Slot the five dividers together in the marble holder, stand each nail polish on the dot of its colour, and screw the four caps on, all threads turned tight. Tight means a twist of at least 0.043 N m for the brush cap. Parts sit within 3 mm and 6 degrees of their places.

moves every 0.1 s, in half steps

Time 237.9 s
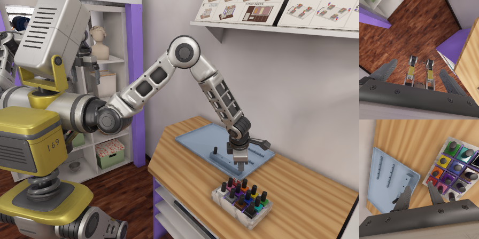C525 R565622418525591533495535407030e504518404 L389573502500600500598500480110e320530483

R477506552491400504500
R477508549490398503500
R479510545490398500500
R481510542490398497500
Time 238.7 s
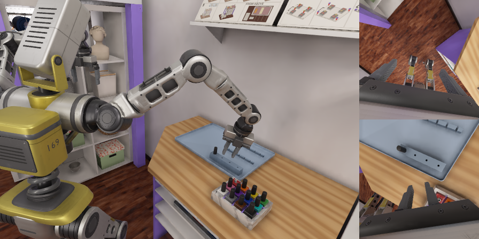C525 R557625437480597517597522488030e512529412 L389573502500600500598500480110e320530483

R489510536497398490500
R490508537497398490500
R493508538500398487500
R491510539502398486500
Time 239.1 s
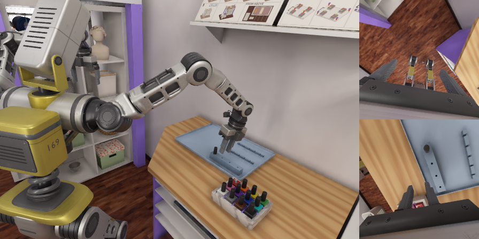C525 R555627445482598500579514559030e513532417 L389573502500600500598500480110e320530483

R493510540503398488500
R492508543504398489500
R493508548508398491500
R491510549511398492500
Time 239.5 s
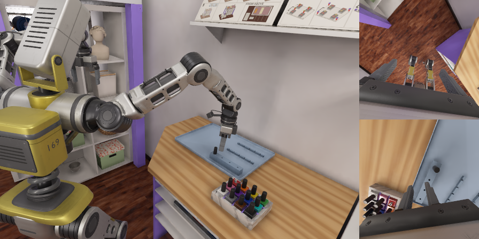C525 R554629454493600494517507598030e513532419 L389573502500600500598500480110e320530483

R491512552512400493500
R489510553511404494500
R490508547509418498500e508514504
R491506539507438500500e506514505
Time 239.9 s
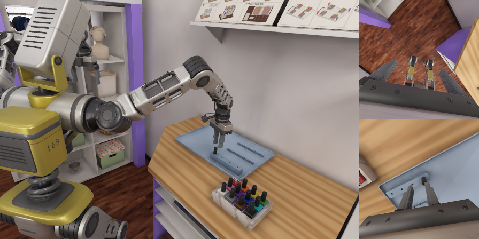C525 R552631465500600499450501586030e515535419 L389573502500600500598500480110e320530483

R495504524504466499500
hold
R500500500
hold
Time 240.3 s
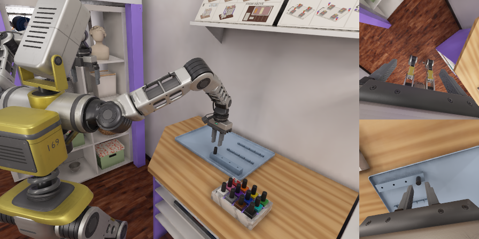C525 R551632468500600501437499578030e515537419 L389573502500600500598500480110e320530483

hold
hold
R500516497
R499530496
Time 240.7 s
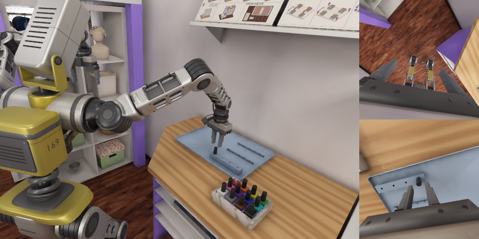C525 R551634468500600501437499578030e516537419 L389573502500600500598500480110e320530483

R500538497498500501500
R500536500
R500528500
R500520500
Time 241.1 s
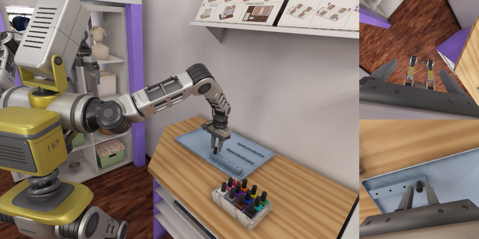C525 R551641467499600500437500578030e517541421 L389573502500600500598500480110e320530483

R500512500
R500506500500500500481
hold
hold
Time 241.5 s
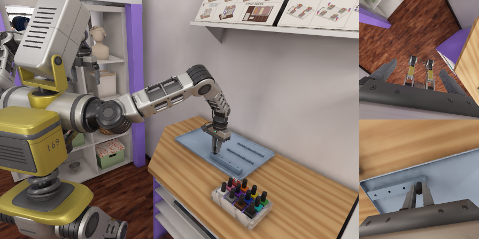C525 R551642467499600500437500578016e517542422 L389573502500600500598500480110e320530483

hold
R500496500
R500472500500500500493
R500448497500498500500
R504450485500478500504
